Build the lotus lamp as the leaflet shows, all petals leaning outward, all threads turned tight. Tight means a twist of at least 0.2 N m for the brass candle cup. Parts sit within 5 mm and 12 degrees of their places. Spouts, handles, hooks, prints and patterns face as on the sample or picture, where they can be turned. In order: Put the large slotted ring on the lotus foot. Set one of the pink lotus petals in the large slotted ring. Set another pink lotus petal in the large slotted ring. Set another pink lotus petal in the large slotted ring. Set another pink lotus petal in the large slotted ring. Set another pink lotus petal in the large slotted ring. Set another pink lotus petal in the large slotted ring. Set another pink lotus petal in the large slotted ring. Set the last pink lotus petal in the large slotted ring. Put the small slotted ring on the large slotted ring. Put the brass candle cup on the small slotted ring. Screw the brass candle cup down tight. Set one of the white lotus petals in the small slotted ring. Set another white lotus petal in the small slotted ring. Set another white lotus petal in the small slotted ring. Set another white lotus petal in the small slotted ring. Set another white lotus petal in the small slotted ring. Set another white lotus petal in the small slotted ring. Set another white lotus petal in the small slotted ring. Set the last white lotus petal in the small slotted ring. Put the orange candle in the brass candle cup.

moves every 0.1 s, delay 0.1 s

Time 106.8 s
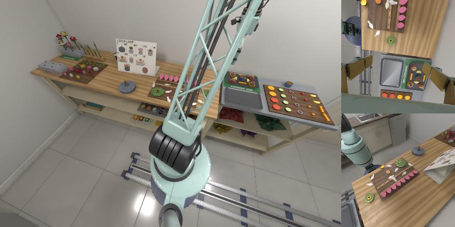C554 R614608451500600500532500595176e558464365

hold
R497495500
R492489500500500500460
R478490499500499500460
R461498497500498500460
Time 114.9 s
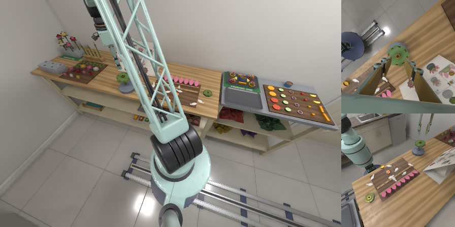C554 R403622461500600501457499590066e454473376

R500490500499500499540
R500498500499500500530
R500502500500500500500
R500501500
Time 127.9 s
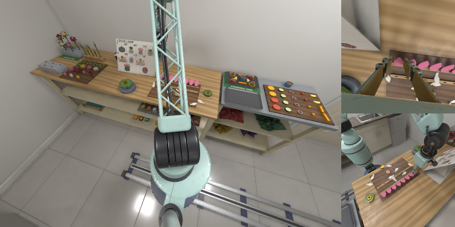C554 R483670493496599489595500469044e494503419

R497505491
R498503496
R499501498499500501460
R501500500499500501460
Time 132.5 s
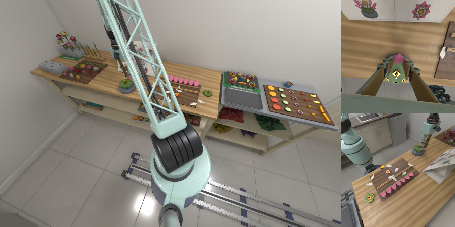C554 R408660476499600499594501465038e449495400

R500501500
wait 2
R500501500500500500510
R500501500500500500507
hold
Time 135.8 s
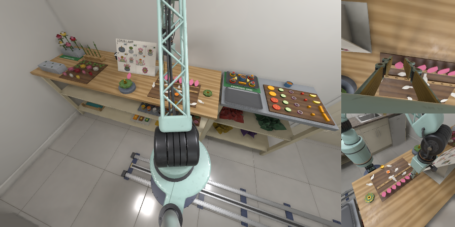C554 R496667495495599488595501469045e503502419

hold
R500500500
hold
hold
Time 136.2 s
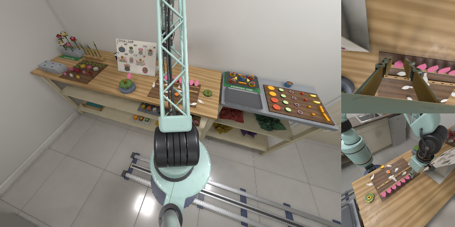C554 R496667494496599488595500469045e503501419

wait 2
R498504494
R497507488
R496509485501499500500
R496508485
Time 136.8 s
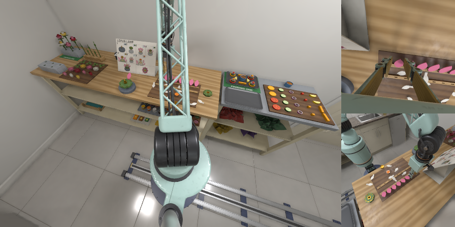C554 R495669491496599489595500469045e502500418

R496507487
R497505492
R498502496
R500501499500500500460
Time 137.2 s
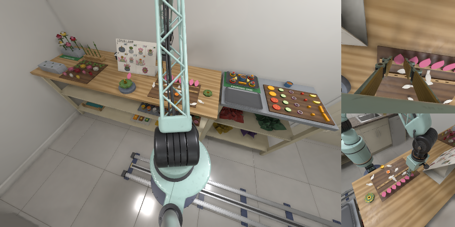C554 R494672486496599489595500470045e501499417

R501500500500500500460
R501500500500500500460
R501500499500500500461
hold
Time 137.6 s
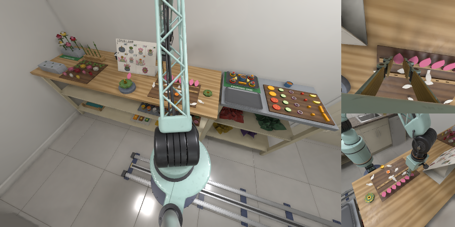C554 R494672486496599490595500470038e501499417

hold
hold
hold
R500499500
R500493500
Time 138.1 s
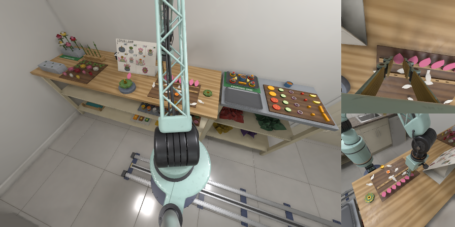C554 R494672486496599490595500470038e501499417

R499486500
R493477500
R484473500500499500500
R467473497500495500500
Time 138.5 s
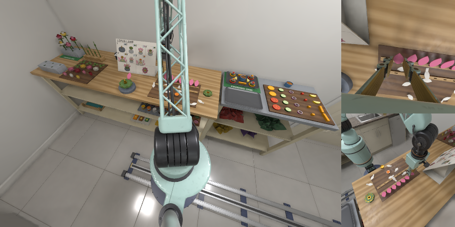C554 R492665486496599490595501470038e499494413

R452476495500491500500
R441481493501488499500
R439484493502486500500
R438487493502484501500
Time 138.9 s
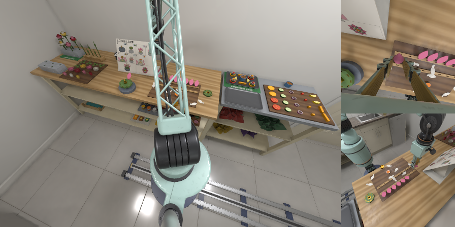C554 R472655484499600491599499483038e485489406

R438489493502484502500
R438489492502484502500
R438489492502484502500
R437491492502484502500
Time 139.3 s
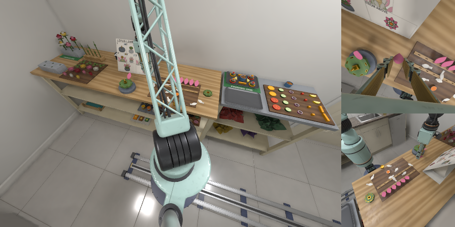C554 R446650481501600494600500507038e470487401

R437493492502484502500
R437493492503484502500
R438495493503485502500
R439499493502487502500
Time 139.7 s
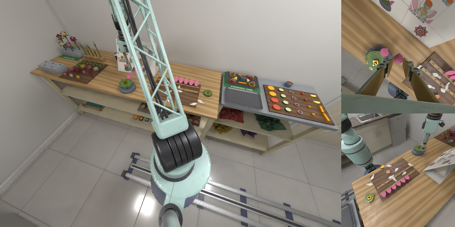C554 R419647478501600498595499530038e455489396

R443504493501490502500
R457513495501494502500
R473520497501497502500
R487520499
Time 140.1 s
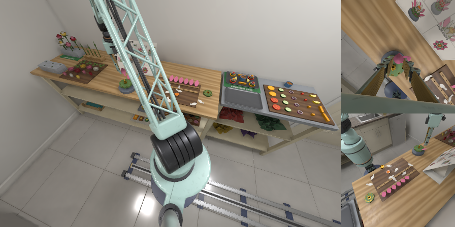C554 R398650475502600500591499542038e444494395

R497516500
R501508500
hold
R501500501
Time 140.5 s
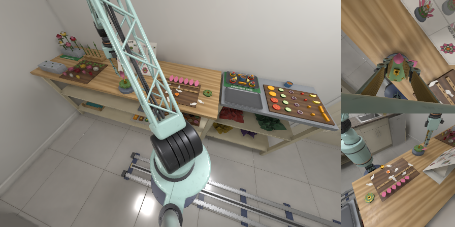C554 R396655475499600500590500543038e443496397

R501500501
hold
hold
hold
hold
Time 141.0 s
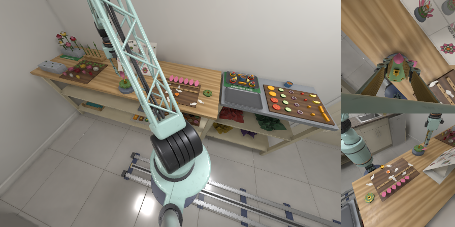C554 R396655475500600500590500543038e443496397

R500502500499500501500
R501504500499500502500
R501505500499500502500
R501505499
R500505499
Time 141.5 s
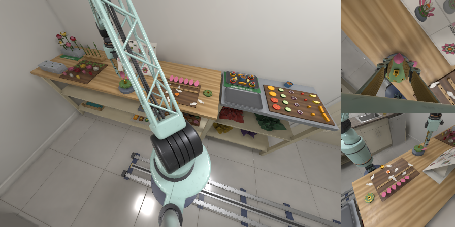C554 R396657475498600499590503543038e444497398

R500505500
R500505500
R500505500
R500505500
